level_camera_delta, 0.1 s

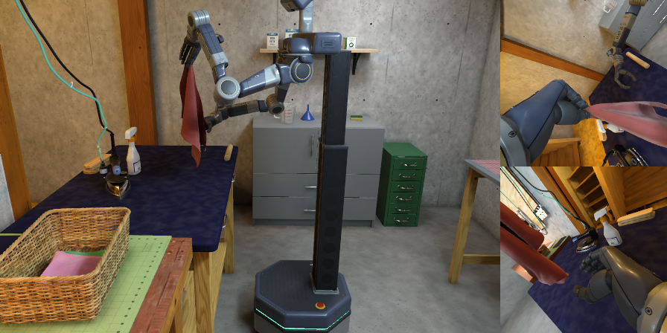R -236 453 1918, 15 32 -94, -99 -1 -16, 34, tips 15 22 124, 21 71 125, 4 71 125, -13 72 121, -28 73 109. L -262 118 1725, -42 90 14, -6 13 -99, 0, tips 13 -40 126, 20 -51 126, 4 -49 126, -13 -47 122, -27 -48 109. Base. Camera 1511, 0 32 95, 100 0 0

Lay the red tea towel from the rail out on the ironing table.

R499508497499502499501t500500500i500500500m500500500r500500500l500500500 L500500500t503480493i499512495m501505497r500499500l500500500 B500500500
